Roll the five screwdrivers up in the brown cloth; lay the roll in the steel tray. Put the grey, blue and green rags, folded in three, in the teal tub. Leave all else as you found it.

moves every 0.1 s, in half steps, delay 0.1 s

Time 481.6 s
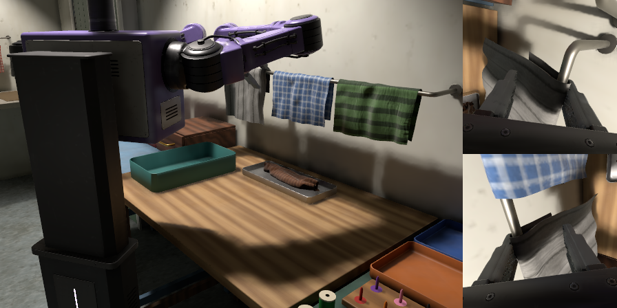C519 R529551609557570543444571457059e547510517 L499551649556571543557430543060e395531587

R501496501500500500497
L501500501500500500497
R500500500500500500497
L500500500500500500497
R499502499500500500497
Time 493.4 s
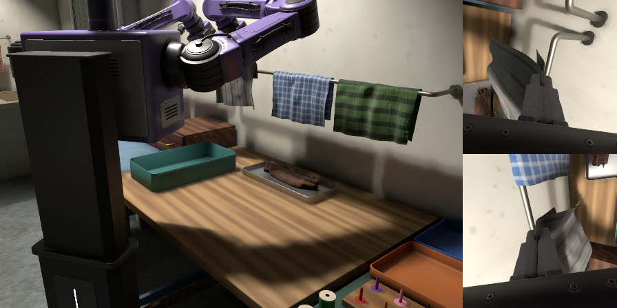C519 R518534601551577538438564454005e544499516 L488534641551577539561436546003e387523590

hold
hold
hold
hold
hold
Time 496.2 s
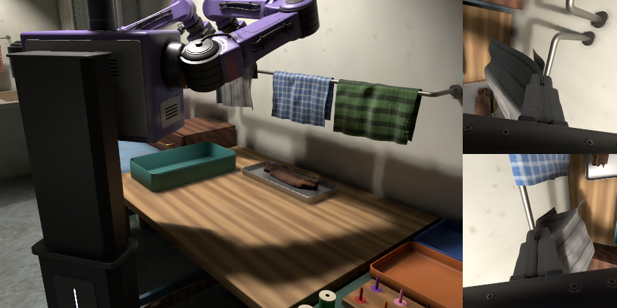C519 R518534601550578539439563452005e544499516 L487534641550577539561437548003e387523591

R476508487486474514500 L440508458485474513500
R473510490486474514500 L442510457485474513500
R475512495487474513500 L443512458483474514500e476484504
R476512496486474511506e507518501 L445514459485472516500e477484500
R476512496486474511500 L446512461483472514500e479482502
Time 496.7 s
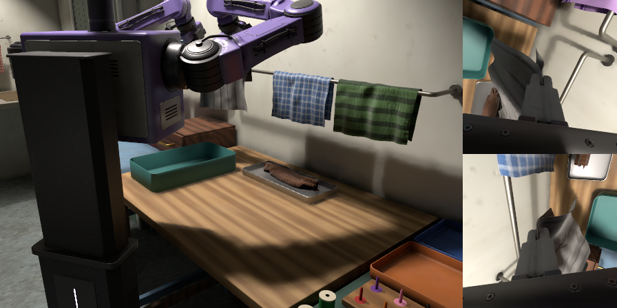C519 R512536599534586539445552434003e546502514 L474536631535585539555448565003e380521592

R477512497486472511500 L447514462485472513500
R476512499487472510500 L449514461485472510500
R476514502487472507500 L450514462486472509500
R475514503487472504500 L452514461486470506500
R476514507487470504500 L453516462487470504500e467484499
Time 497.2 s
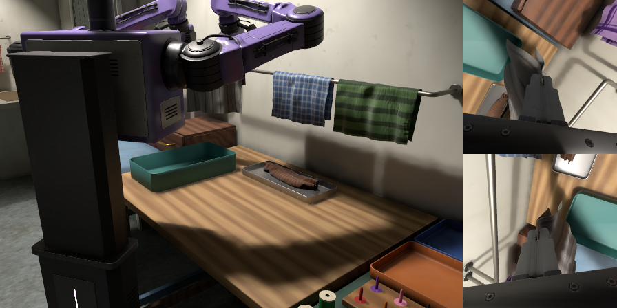C519 R507539598519592535457540419003e547505515 L463539623520592535543460581003e374516593

R475516509487470502500 L454518461486470503500e470486499
R475516511489470503500 L456518462486470503500e472484497
R473518513489470503500 L459518462486470503500e472484497
R472518514489470503500 L459518462486470503500
R470518516487470502500 L462518459486470503500
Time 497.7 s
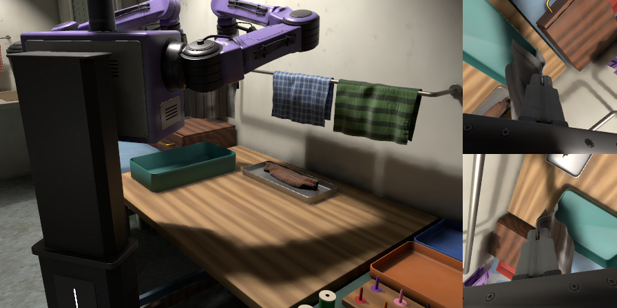C519 R501543601509595529477530408003e545508519 L453543614510595529524469592003e367513592

R469520517487470502500 L463518461486470503500
R469520520489470503500e480518534 L464518462487470504500
R468520519489470503500e479522536 L463520463487470504500
R468520519489470503500e478518534 L466522463487470504500
R469522517490470501500 L467522465487470502500
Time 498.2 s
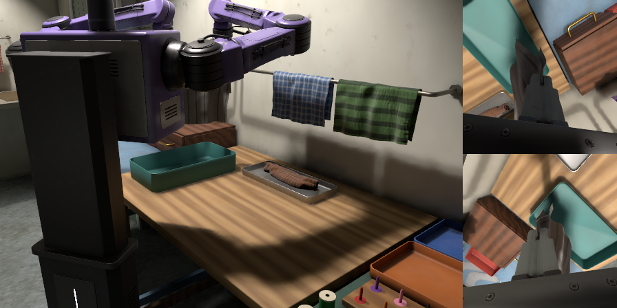C519 R494547605502598521499521402003e541511526 L444547606502598521502479598003e361508591

R466522517490470501500 L469522463487470502500
R463524514489470500500 L470524465489470500500e476498496
R462524516490470499500 L471524466490468499500e473502496
R461526514491470497500 L471526466491468497500e473506496
R459526516493468496500 L474526466490468496500
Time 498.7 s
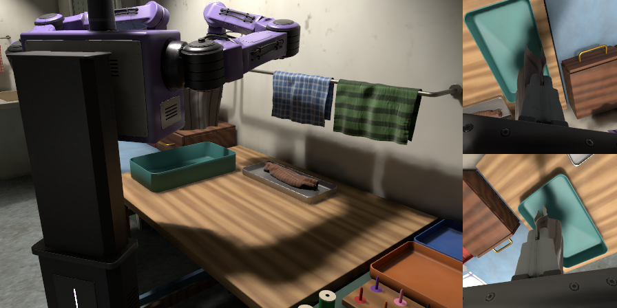C519 R487552608497599512522512403003e535513534 L437552598498599512479488597003e355507590

R456528516493468496500 L476528465490470496500
R456530516493470496500 L477530466490470496500
R455530517493470496500 L477532466491470497500
R453532516493470496500e452524537 L479532468491468497500
R452534517491468497500 L480532466491470497500
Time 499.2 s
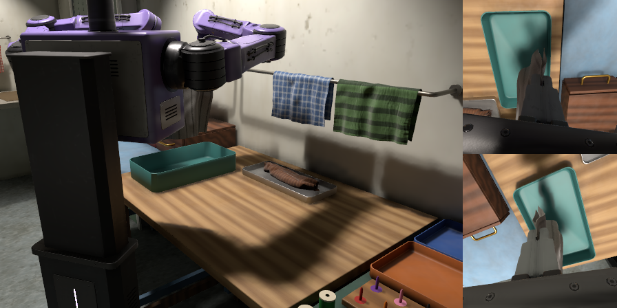C519 R477559612498600505545505411003e526516542 L432559590499600505456495589003e349508589

R453532516493470499500 L483530469491470497500e477516497
R468522510496480499500 L489522477494480497500e483512497
R484510504 Le493508499
hold
hold
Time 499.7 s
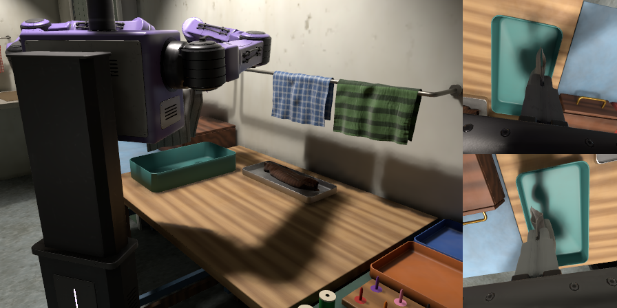C519 R468565615500600500561500420003e518520548 L428565585500600500440500580003e344510588

hold
hold
hold
hold
hold
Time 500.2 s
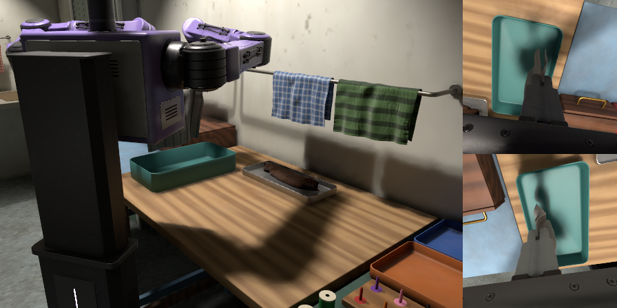C519 R469565615499600500561500420003e518520548 L429565584500600500440500580003e345510588

hold
hold
hold
hold
hold
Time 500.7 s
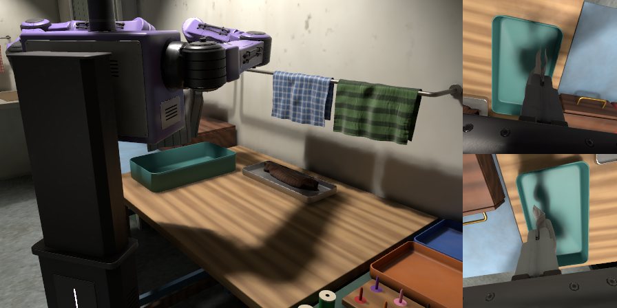C519 R469565615499600500560500420003e518520548 L429565584500600500440500580003e345510588

hold
hold
hold
hold
hold
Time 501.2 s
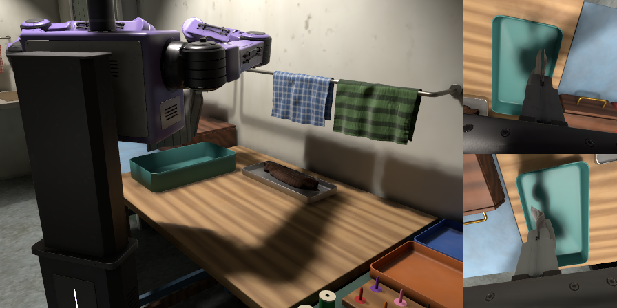C519 R469565615499600500560500420003e518520548 L429565584500600500440500580003e345510588

hold
hold
hold
hold
hold
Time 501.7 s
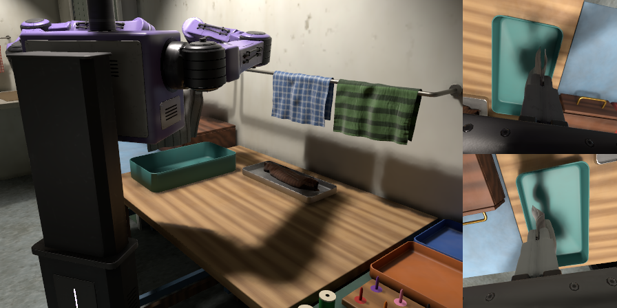C519 R469565615500600500560500420003e518520548 L429565584500600500440500580003e345510588

hold
hold
hold
R500504500 L500504500
R499522501 L500522503
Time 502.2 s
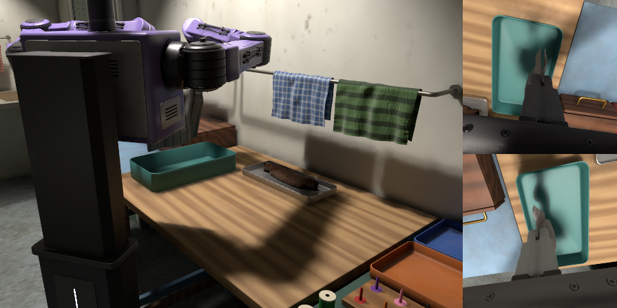C519 R469565615500600500560500420003e518520548 L429565584500600500440500580003e345510588

R499542504 L499542504
R499554504 L499556504
R500558506 L499558504e500534506
R500554503 L500554503e500536506
R500550500 L500548500
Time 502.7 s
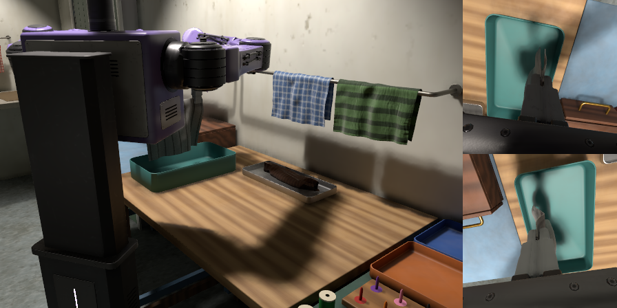C519 R469576616500600500560500420003e517526548 L428576585500600500440500580003e345516589

R500544500 L501544499
R501542499e500526500 L501542499
R503538497e501526499 L504540496
R504536493e506522497 L504536493
R508532489e513516493 L507530490
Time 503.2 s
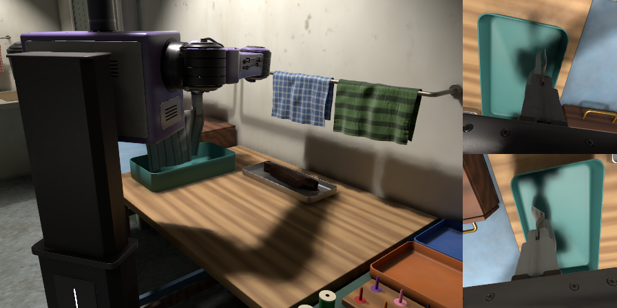C519 R469585616500600500560500420003e518531547 L429585585500600500440500580003e346521590

R511528486e517516489 L510528484
R514524480501500501500 L514522483501500501500
R515520479 L517520477503500503500
R520518474503500503500 L520518474503500503500
R521518473503500503500 L521518473504500501500
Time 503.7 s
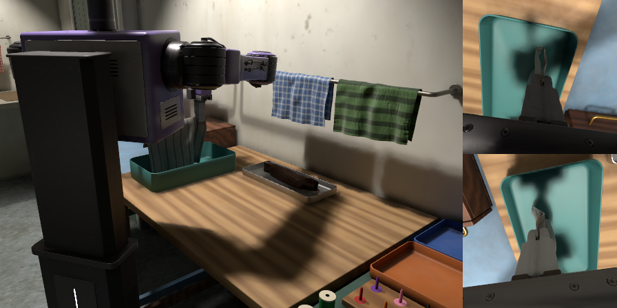C519 R472591612499600501560502420003e523534544 L432591581499600501440498580003e350523591

R521518473 L521518473e527512507
R520520474 L520520474
R520522474 L518522476
R518524476 L518524476
R518526476499498499500e520516480 L518526476499500499500
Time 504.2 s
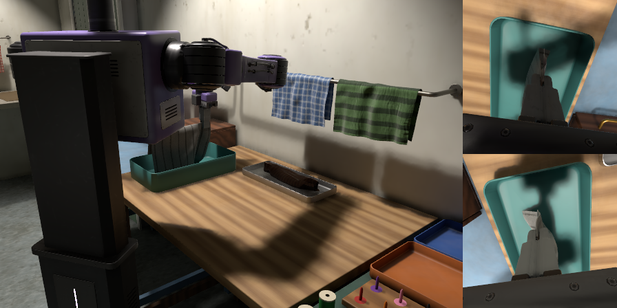C519 R476595606498600502560503420003e529536540 L436595576499600502440497580003e356525592

R518526476e517516483 L518526476
R518528476499500499500e517514483 L518528476
R518528476e517512483 L518528476499500499500
R518530476499500499500e517514480 L518530476
R518530476e514514483 L518532476
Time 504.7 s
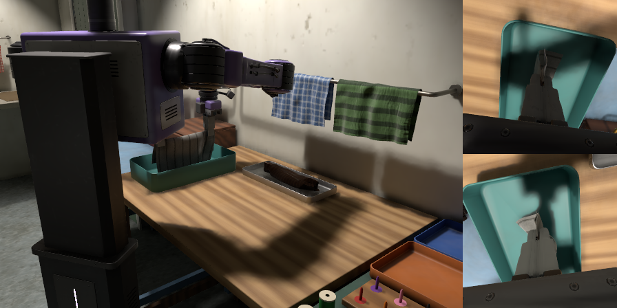C519 R480601601499600501561502420003e533539535 L440601570499600502440498580003e361529593

R517534477e514518480 L518532476499500499500
R517534477499500499500 L517532477
R517536477 L517534477497500497500
R515534479499500499500 L515534479e517528497
R510524484 L510524484e511524497
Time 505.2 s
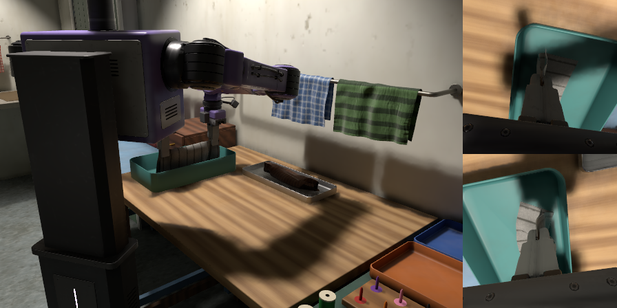C519 R484609596500600501561501421003e536543531 L444609565500600500440500580003e367533593

L504512493
R501502499
hold
hold
hold
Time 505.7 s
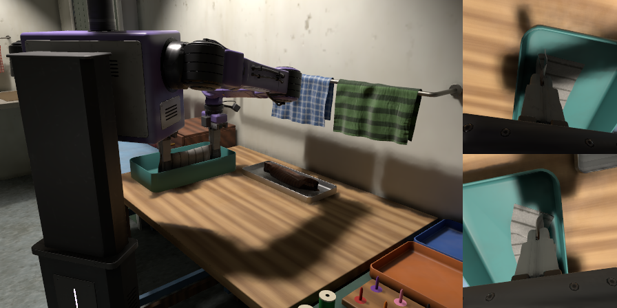C519 R485611594500600500561500421003e537544530 L445611564501600500440501580003e368536593

hold
hold
hold
R493486510503500497500 L492486509499498501500
R487474521504500493500 L485474518497498503500
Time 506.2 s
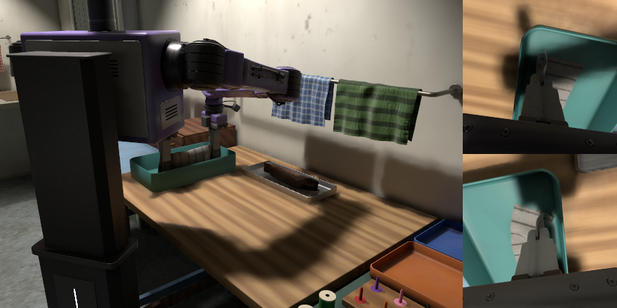C519 R485611594500600500561500421003e537544530 L445611564501600500440501580003e368536592

R483464528507500490500 L480464526497500503500
R480462528508500489500 L478464526497500503500
R480462528508500489500 L478462526499500504500e477478500
R482462527508500489500e478482526 L478462526497500506500
R482462527507500490500e476486524 L479462527
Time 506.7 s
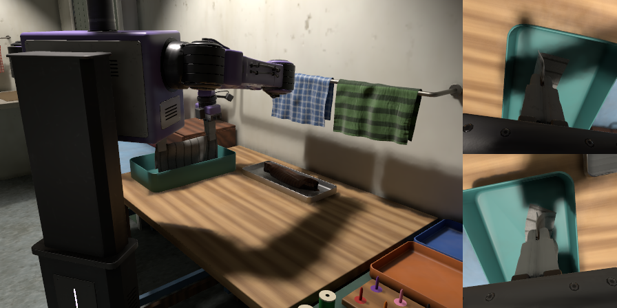C519 R481603601508600506561500421003e534539535 L441603569498600498439500580003e363531593

R480462528507500493500 L479464527497500503500
R479462527504500496500 L479462527
R479462527503500497500 L479462527
R479460527 L479460527
R479462527 L479462527
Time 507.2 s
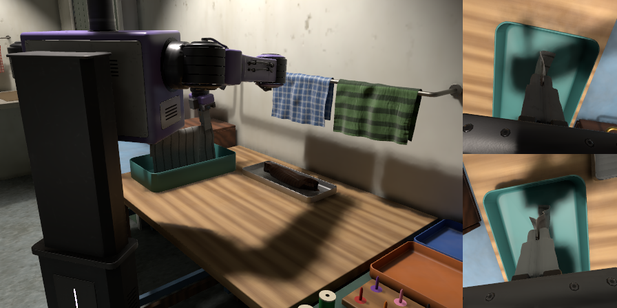C519 R477595607512599509561500420003e528535540 L436595575497600497440501580003e357526593

R479462527 L479462527e472484495
R479464527e473486519 L480464526
R480464526e475486517 L480464526
R482466521e475490517 L480468523
R482468521 L483468523
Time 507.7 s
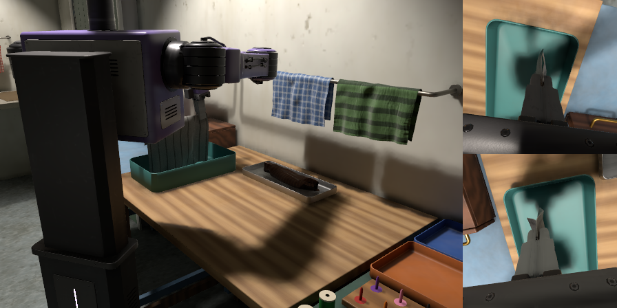C519 R472587613512599509561500420003e522531545 L431586581497600497440501580003e351522591

R485470521 L483470520
R485472521 L486472520
R486474517 L486476517
R492482511 L492484511
hold
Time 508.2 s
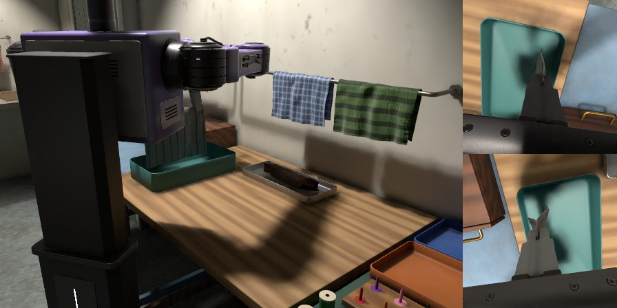C519 R469580617512599509560500420003e517528548 L428580586497600497440501580003e346519590

R499498501 L499498501
R500500500
hold
hold
hold
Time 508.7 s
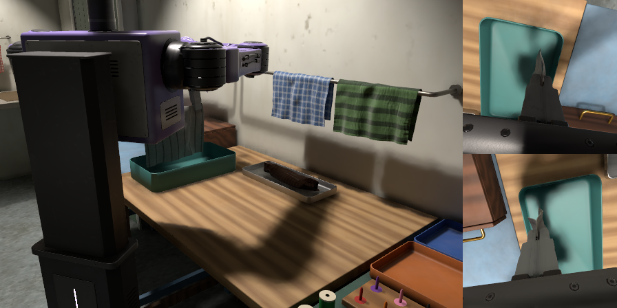C519 R469580618512599510561500420003e516527548 L427580586497600497440501580003e346518590

hold
hold
hold
hold
hold
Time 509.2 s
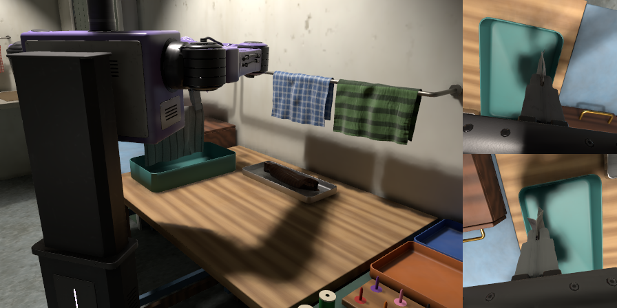C519 R469580618512599510561500420003e516527548 L427580586497600497440501580003e346518590

hold
hold
hold
hold
hold
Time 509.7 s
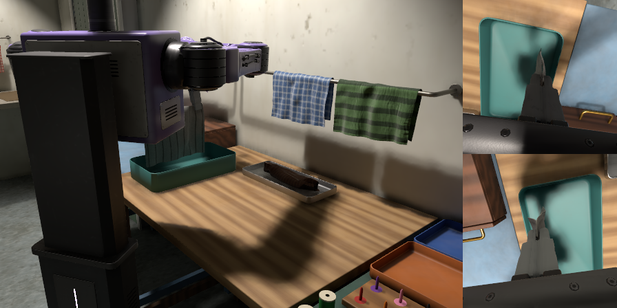C519 R469580618512599510561500420003e516527548 L427580586497600497440501580003e346518590

hold
hold
hold
hold
hold
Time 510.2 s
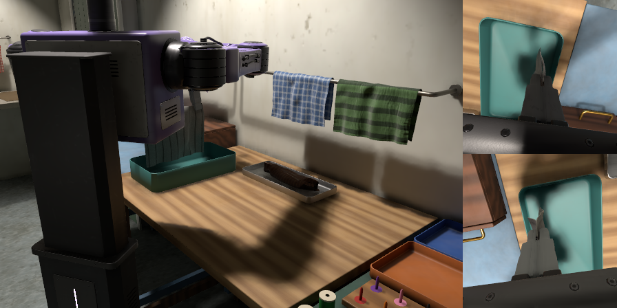C519 R469580618512599510561500420003e516527548 L427580586497600497440501580003e346518590

hold
hold
hold
hold
hold
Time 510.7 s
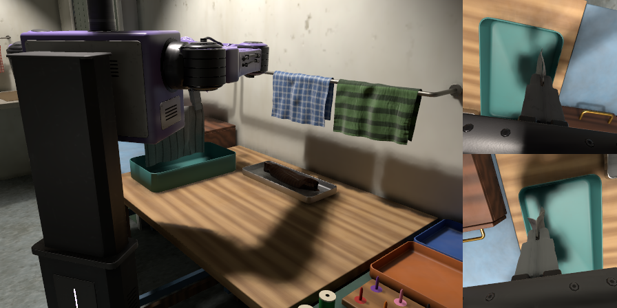C519 R469580618512599510561500420003e516527548 L427580586497600497440501580003e346518590

hold
hold
hold
R496514504 L496516504
R493530507 L494530509
R494538506 L494538506
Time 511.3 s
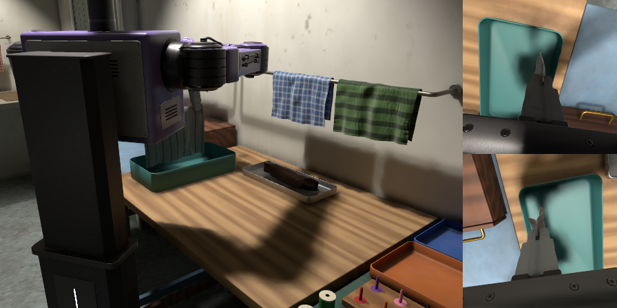C519 R468581618512599510561500420003e516527549 L427581586496600497440501580003e346519590

R499536501e496526501 L499536501
R504530496 L504530496
R508528489 L508526489
R511522486 L513522484501500501500e517516506
R513522482501500501500 L513522482
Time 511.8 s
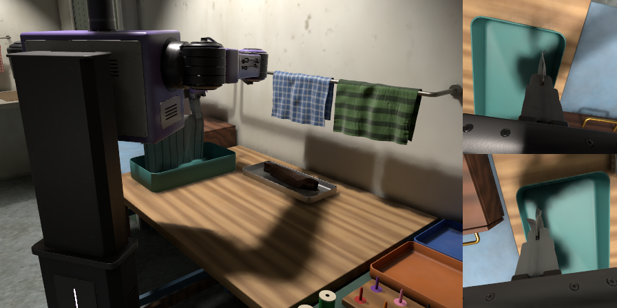C519 R469588618512599510561500420003e516532548 L428588586496600497440501580003e346522590

R517518480503500503500 L515520479503500503500
R518518476 L517518477
R521518473503500503500 L520518474503500503500
R521520473 L521518473
R520520474 L520520474
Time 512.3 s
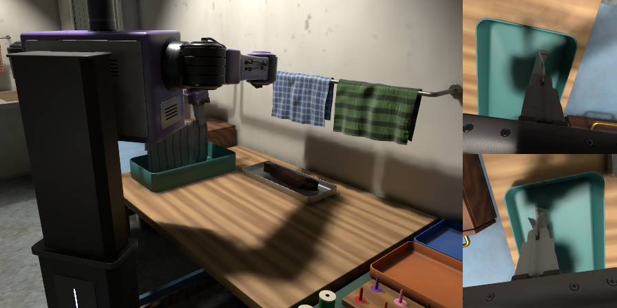C519 R473593612511599512561503420003e524535544 L432593581494600499440498580003e353524592

R518522476 L518522476
R517522477e521518481 L518522476
R518524476499500499500e520516483 L518524476e521520504
R518524476 L520524474499500499500
R518524476499500499500 L518526476
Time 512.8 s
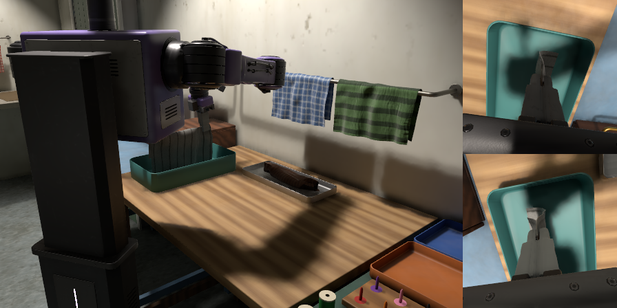C519 R477598607511599512561503420003e528537540 L435598576494600499440498580003e358526593

R518526476 L518524476
R518528476497500500500 L518526476499500499500
R518528476 L518528476
R518528476499500499500 L518528476
R518528476e515516482 L518528476500500497500e521524498
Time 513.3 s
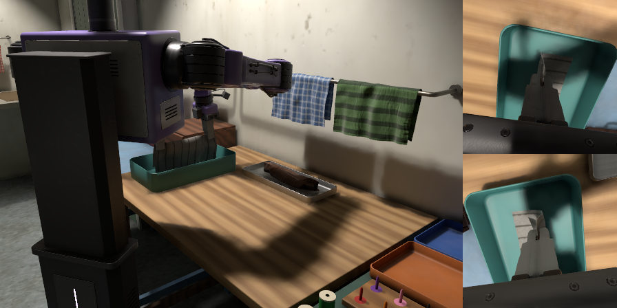C519 R481604602511599510560502420003e532539536 L440604570495600497440499580003e363530593

R520530474499500499500e515518482 L517530474e520528497
R518532476e514520480 L517532474497500497500
R517530477499500499500 L517530477
R511522483 L513520484
hold
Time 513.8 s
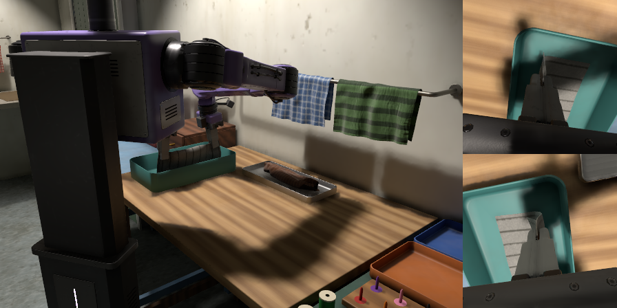C519 R485611596512599510560500420003e536542532 L444611565496600496440501580003e368536593

hold
hold
hold
hold
hold
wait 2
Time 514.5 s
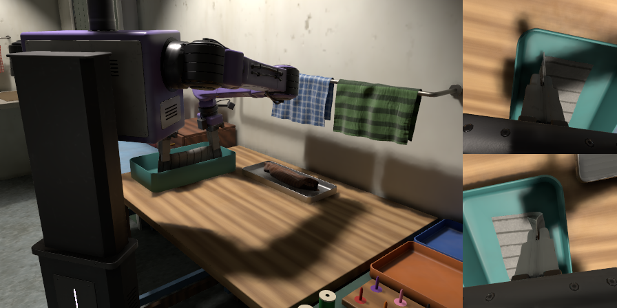C519 R485612596512599509560500420003e536543531 L444611564496600496440501580003e369536592

R497500503489498492500 L497500503489500492500
R496502507477498483500 L496502504477500483500
R493502510470500476500 L493504510470500476500
R492502511467500473500 L490504513469500475500e424538484
R492502511469500475500 L490504513469500475500e429536481
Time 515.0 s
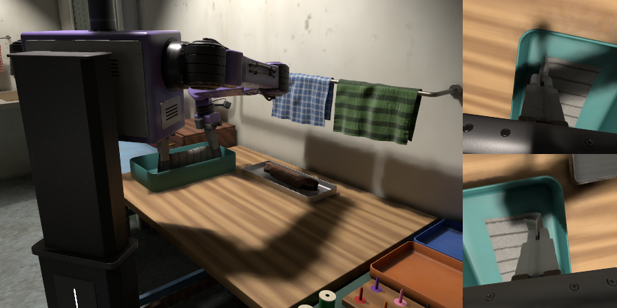C519 R485612597522597496560483422003e530541538 L443612565506598483441517579003e361539592

R493504510470500476500 L492506511470498476500e435536478
R493508510474500480500 L493510510474498480500
R489514511479500482500 L492516511477500483500
R489520514482500485500 L489520511480500483500
R490524513483500486500 L489524514482500485500
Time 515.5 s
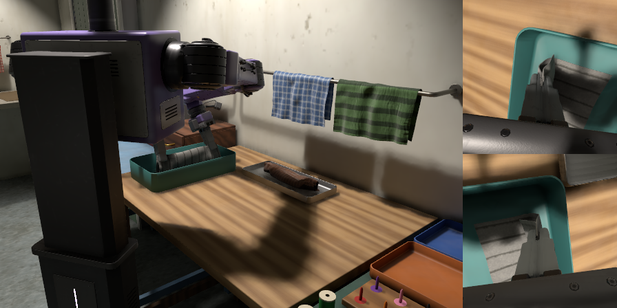C519 R483614600538589476555458428003e513540548 L441614568521590463445542572003e348547588

R493516510487500490500 L492516509
hold
L500502500499500499500
hold
hold
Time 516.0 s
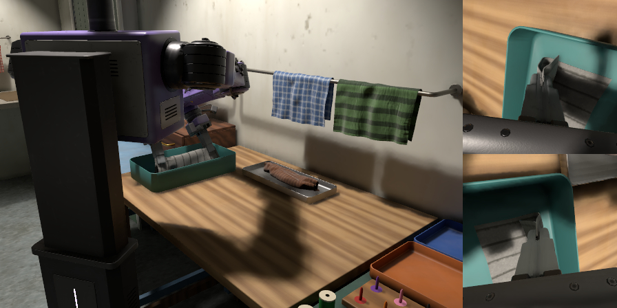C519 R481617601542585470552450431003e502543551 L440617569527586457448550569003e344550585

hold
hold
hold
hold
hold
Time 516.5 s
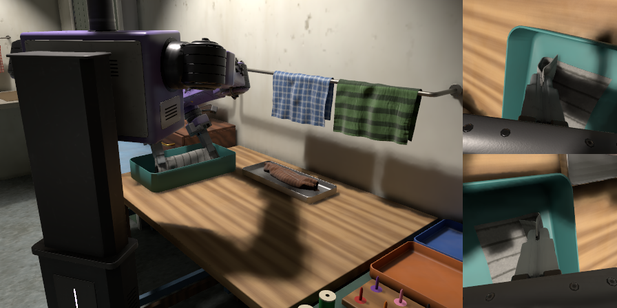C519 R481617601542585470552450431003e502543551 L440617570527586457448551569003e344550585

hold
hold
R493504507501500501500 L493502507501500501500
R487506516 L487506516
R483510520 L482508521
R482510521504500501500 L482512521501500501500
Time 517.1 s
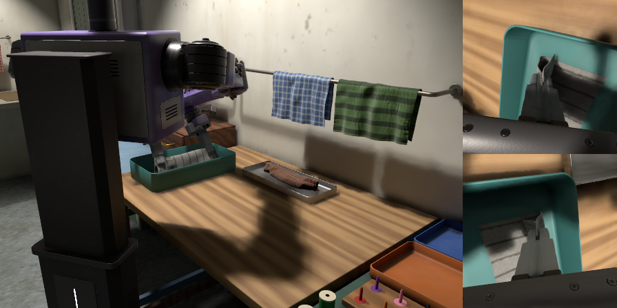C519 R480617603542586470553450431003e500543552 L439617571526587458448550569003e344549585

R483514520506500503500 L485514518503500503500
R486516520507498504500 L486516517506500506500e500506497
R489520517507500504500e484516496 L489518517507500507500
R487522516509500506500 L489522517509500506500
R487522516509500506500 L489524517509500506500
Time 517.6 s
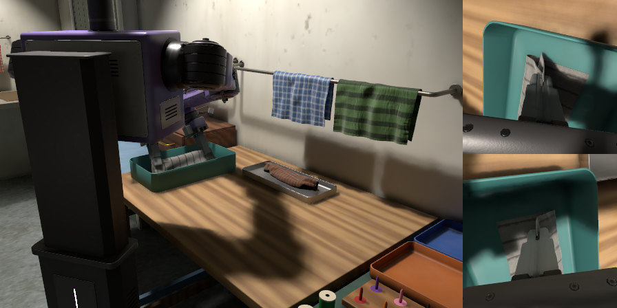C519 R477621607539588474554454429003e494545552 L436621576523589461446546571003e343550584

R489522514509498506500 L489524514509500506500
R489522514507500507500 L489522514509500506500
R490522513509500508500 L490520513510500507500
R490522513511500508500 L490520513511500508500
R490522513511500508500 L490522513510500510500
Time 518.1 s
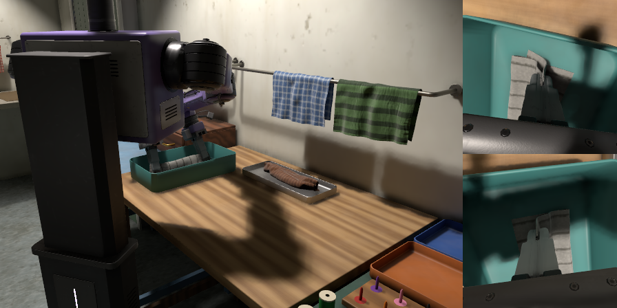C519 R474626610535591479556462427003e492548552 L433626579519592467444538574003e343550585

R492522511511500508500 L492522511509500508500
R492520511510500507500 L492520511510500507500
R496514507 L494514506
R497506503503500503500 L497506503
L500502500501500501500
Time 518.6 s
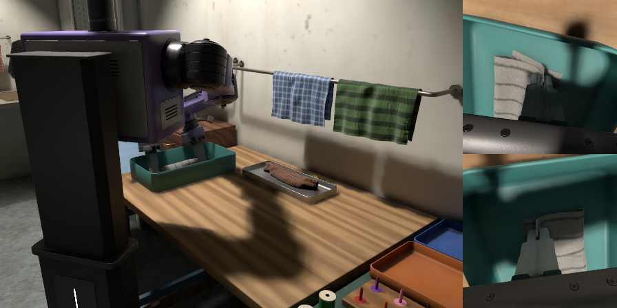C519 R472630613530594486558470424003e493549551 L431630581514595473442530576003e345550585

R500500500501500501500 L500500500
hold
hold
R500500500500500500521 L500500500500500500521
hold
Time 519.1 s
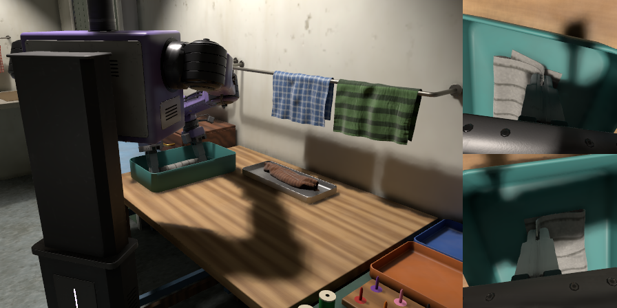C519 R473630613530595487558471424004e494549551 L431630581514595473442530576004e345550585

hold
hold
R499500501
R494498506504500504500 L494498506504500504500
R489494511510500507500 L489496511510500507500
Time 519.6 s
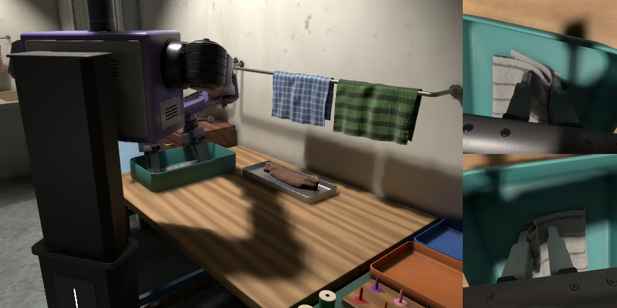C519 R472630613529595487558472424024e494549551 L431630582513596474442529576024e345550585

R489490514513500510500 L487492516513500510500e500492503
R489488514514500511500e530498496 L489486514513500510500
R492480514514500511500 L490480513514500511500
R492472511516500513503 L493472510516500513503
R497462506514500511500 L497464506514500511500
